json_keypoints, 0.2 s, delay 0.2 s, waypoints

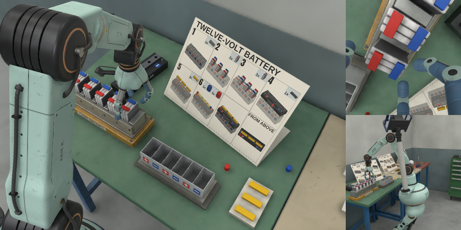R 412 132 134, 0 0 -100, 100 1 0, 70, tips 0 -80 146, 21 12 147, -21 12 147. Base. Camera -59 -336 938, 49 34 -80, 57 -82 1
{"arm": {"points": [411.6, 132.4, 254.3, 366.7, 132.0, 134.3, 456.9, 133.0, 134.4], "thumb": [0.0, -80.2, 145.9], "index": [21.5, 12.0, 146.6], "middle": [-21.4, 12.0, 146.6]}, "base": [0.0, 0.0, 0.000]}

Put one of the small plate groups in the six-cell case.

{"arm": {"points": [410.7, 132.5, 246.3, 366.3, 131.4, 125.9, 457.4, 133.6, 126.8], "thumb": [0.0, -79.7, 145.8], "index": [21.8, 12.5, 147.2], "middle": [-21.8, 12.5, 147.2]}, "base": [0.3, -0.4, -0.001]}
